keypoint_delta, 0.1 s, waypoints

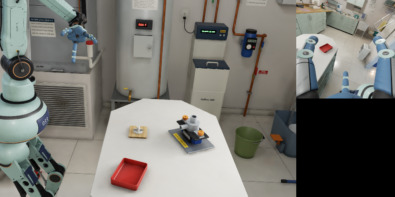R -300 384 1247, 19 23 -95, -96 24 -13, 142, tips 0 -82 147, 71 41 147, -71 41 147. Base. Camera 807, 2 45 89, 100 -5 0

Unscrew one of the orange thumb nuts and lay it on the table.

R501499500500501499500500499 B533434500
